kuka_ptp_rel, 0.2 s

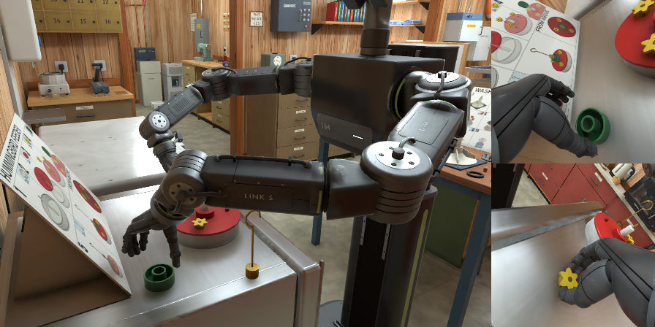R joints 82 55 -100 86 125 -68 -90, 478 -238 16, 0 0 -100, -32 95 0, 27, tips 13 21 104, 18 60 105, 3 61 105, -10 55 103, -23 57 91. L joints 74 28 -75 68 90 -57 -27, 634 84 61, 0 0 -100, -50 86 0, 74, tips 12 4 104, 17 -83 106, 3 -83 106, -11 -83 102, -23 -83 88. Torso joints 705. Base. Camera 757 639 443, -45 -82 -35, -88 48 1

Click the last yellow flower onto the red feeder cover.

R: GRIP(12.2)
R: SET_index({index_x 0.1, index_y -1.2, index_z -0.5})
